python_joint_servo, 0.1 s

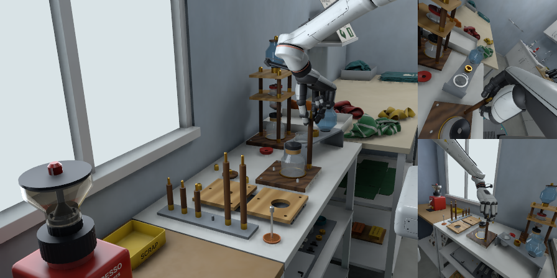R joints 12 14 107 -63 84 93, 516 -231 211, 0 0 -100, -37 -93 0, 22, tips 21 45 176, 34 89 179, 9 88 178, -14 57 93, -30 55 85. Torso joints 531. Base. Camera 121 1099 593, 50 -81 -31, -86 -51 -5
arm.servo_j([0.205, 0.252, 1.868, -1.097, 1.471, 1.621])
arm.gripper.move(0.022)
arm.move_thumb(0.021, 0.045, 0.176)
arm.move_index(0.034, 0.089, 0.179)
arm.move_middle(0.009, 0.088, 0.178)
arm.move_ring(-0.014, 0.057, 0.093)
arm.move_little(-0.030, 0.055, 0.085)
torso.move(0.531)
base.move(0.000, 0.000, 0.000)

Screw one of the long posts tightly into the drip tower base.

arm.servo_j([0.227, 0.098, 2.067, -1.096, 1.104, 1.466])
arm.move_index(0.034, 0.088, 0.179)
arm.move_little(-0.030, 0.056, 0.084)
